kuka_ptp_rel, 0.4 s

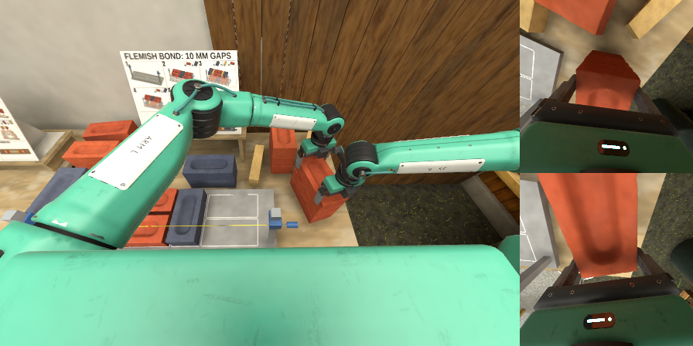R joints 98 59 -123 133 -106 68 60, 394 -259 183, 0 1 -100, 28 -96 -1, 102. L joints 88 -15 -108 64 96 -73 -85, 548 -214 183, 1 1 -100, 28 -96 0, 102. Torso joints 657. Base. Head -1 56. Camera 126 -4 736, 56 -1 -83, -1 -100 0

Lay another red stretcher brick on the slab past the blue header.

R: PTP_REL {A1 1.71, A2 0.32, A3 1.29, A4 1.20, A5 2.20, A6 1.78, A7 -0.28}
R: GRIP(92.4)
L: PTP_REL {A1 1.52, A2 1.17, A3 1.06, A4 2.29, A5 0.28, A6 -1.06, A7 1.43}
L: GRIP(92.4)
